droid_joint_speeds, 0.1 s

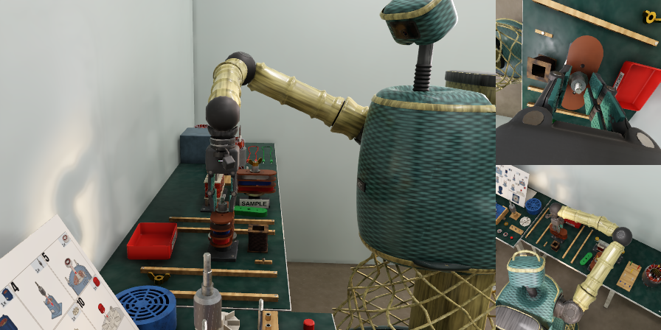R joints 114 18 76 107 111 78 3, 619 119 144, 0 0 -100, 99 -15 0, 35. Torso joints 470. Base. Camera 676 1158 534, -11 -96 -27, -99 11 2

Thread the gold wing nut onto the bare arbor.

[0.06, 0.01, 0.05, -0.03, 0.08, 0.06, -0.03, 0.69, 0.000, 0.000, 0.000, 0.00]
